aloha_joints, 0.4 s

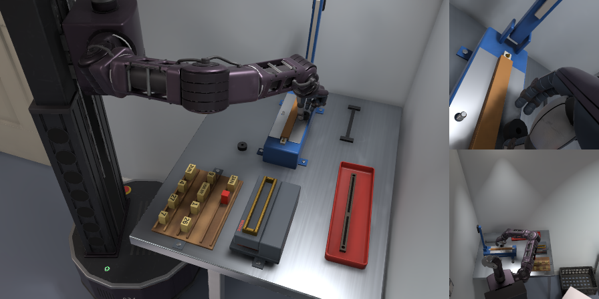R joints 111 40 -121 91 113 -37 -13, 560 -105 82, 1 -1 -100, 61 79 0, 36, tips 10 13 105, 20 62 105, 6 62 105, -8 34 56, -18 33 50. Torso joints 562. Base. Camera 350 -996 778, 0 73 -68, 100 1 0
[1.933, 0.705, -2.106, 1.596, 1.978, -0.645, -0.224, 0.45, 0.010, 0.013, 0.105, 0.020, 0.062, 0.105, 0.006, 0.062, 0.105, -0.008, 0.034, 0.056, -0.018, 0.033, 0.050, 0.562, 0.000, 0.000, 0.000]

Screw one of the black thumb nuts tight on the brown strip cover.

[1.958, 0.647, -2.117, 1.602, 1.970, -0.630, -0.153, 0.39, 0.014, 0.018, 0.104, 0.020, 0.063, 0.106, 0.005, 0.063, 0.105, -0.008, 0.034, 0.056, -0.017, 0.032, 0.050, 0.562, 0.000, 0.000, 0.000]
